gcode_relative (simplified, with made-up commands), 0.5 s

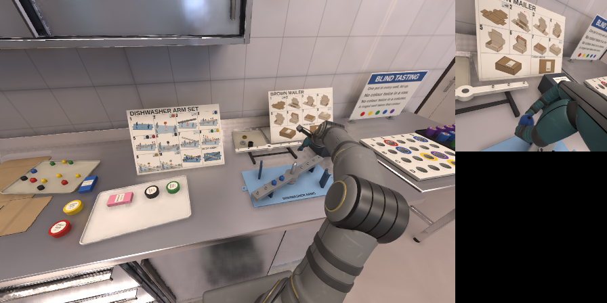R 544 -298 132, 34 25 -91, 61 -79 1, 7, tips 13 27 104, 13 55 105, 6 38 55. Base. Camera 25 141 565, 78 -16 -61, -20 -98 0

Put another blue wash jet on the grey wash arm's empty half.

G91 G1 X-49.1 Y-3.8 Z-34.6 A0.1 B0.1 C-12.6 S0.0
M100 (thumb) 0.6 0.4 0.0
M100 (index) 0.0 -1.0 0.2
M100 (middle) 0.1 0.4 -1.5
